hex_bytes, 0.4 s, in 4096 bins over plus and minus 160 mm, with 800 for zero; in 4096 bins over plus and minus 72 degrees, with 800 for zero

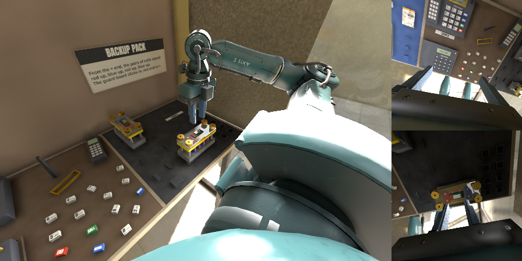R 6 282 416, 0 100 0, 68 1 73, 34. L -412 154 96, 0 100 0, 60 0 80, 110. Base. Head -53 39. Camera 437, 0 63 77, 100 0 0

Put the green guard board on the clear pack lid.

7FC7FF68B7FE8058015E9800800800800800800000800800800800800
